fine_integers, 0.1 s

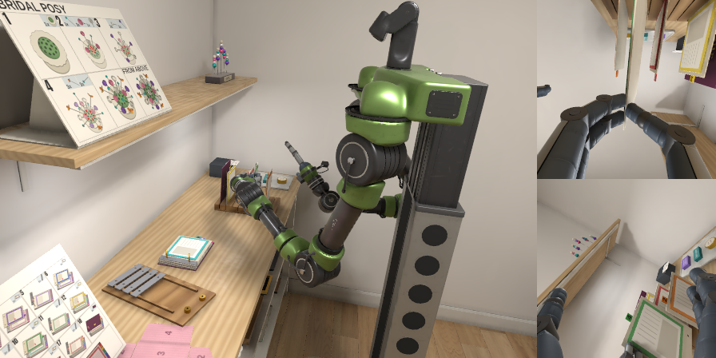R 318 -354 292, 59 -79 16, -34 -43 -83, 126, tips 0 -80 142, 12 80 143, -12 79 144. L 470 -308 213, -10 -99 -9, 99 -10 2, 0, tips 0 6 144, 12 -7 146, -12 -6 146. Base. Camera 155 1094 760, 17 -92 -36, -98 -20 6
31802,-35406,29165,-11250,16461,-23520,12610,0,-8048,14226,1151,7968,14347,-1151,7911,14391,47002,-30840,21339,13665,12063,-12153,0,0,628,14428,1152,-669,14600,-1152,-645,14599,0,0,0

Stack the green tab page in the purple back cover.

31804,-35424,29153,-11256,16466,-23522,12610,0,-8029,14219,1152,8002,14331,-1152,7984,14360,46978,-27005,23907,14749,11873,-12215,0,0,-1654,13004,1152,1164,13621,-1151,1093,13688,-7,-13,1
